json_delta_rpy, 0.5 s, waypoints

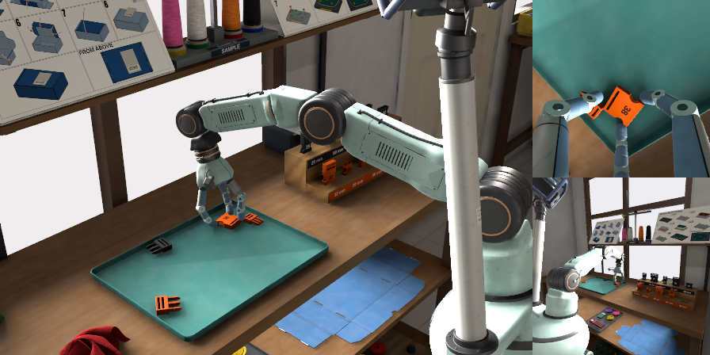R 564 140 27, -32 -6 -95, 93 19 -33, 61, tips 0 -38 147, 33 20 147, -33 19 147. Base. Camera -492 1137 879, 61 -65 -46, -73 -68 -1

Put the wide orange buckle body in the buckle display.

{"arm": {"position": {"x": 0.7, "y": 0.6, "z": -4.7}, "rotation": {"roll": -0.1, "pitch": -0.2, "yaw": 0.0}, "grip": 0.29, "thumb": {"thumb_x": 0.0, "thumb_y": 10.5, "thumb_z": -1.5}, "index": {"index_x": -8.7, "index_y": -5.5, "index_z": -2.0}, "middle": {"middle_x": 10.2, "middle_y": -6.2, "middle_z": -2.2}}, "base": {"forward": -0.1, "left": 0.2, "turn_left": 0.0}}
